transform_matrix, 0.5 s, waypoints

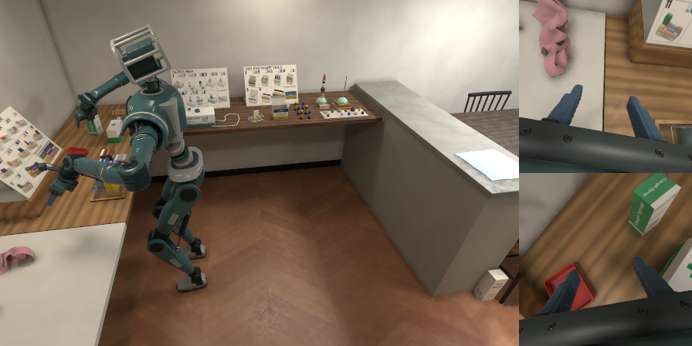R 513 -382 964, 44 -40 -81, -67 -74 0, 79. L 411 349 993, 63 -9 -77, -14 -99 0, 66. Base. Camera -227 1397 1776, -14 -80 -58, -99 16 1
right matrix: 0.601 -0.669 0.438 0.513 -0.540 -0.743 -0.395 -0.382 0.590 0.001 -0.808 0.964; gripper: 0.079
left matrix: 0.762 -0.144 0.631 0.411 -0.114 -0.990 -0.089 0.349 0.637 -0.004 -0.771 0.993; gripper: 0.066
base: 0.000 0.000 0.000

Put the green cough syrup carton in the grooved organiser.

right matrix: 0.195 -0.971 0.140 0.532 -0.778 -0.240 -0.581 -0.460 0.597 0.004 -0.802 0.964
left matrix: 0.762 -0.145 0.631 0.411 -0.114 -0.989 -0.089 0.349 0.638 -0.004 -0.770 0.993
